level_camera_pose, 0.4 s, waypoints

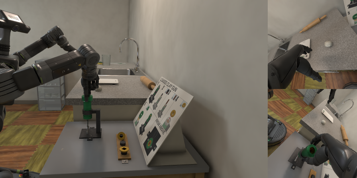R -209 249 890, 0 100 0, -17 0 99, 55, tips 15 12 125, 24 82 125, 6 82 126, -10 40 66, -21 39 59. L -369 154 1266, 0 100 0, -88 0 -48, 96, tips 15 12 123, 21 -106 124, 4 -106 125, -13 -107 122, -28 -104 102. Camera 437, 1 23 97, 100 -3 0
R448562472500600500483500599055t500500500i500500500m500500500r500500500l500500500 L408539566500600500412500452096t500500500i500500500m500500500r500500500l500500500

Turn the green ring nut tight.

R448563472500600500484500599045t500506500i500495500m500494500l501500499
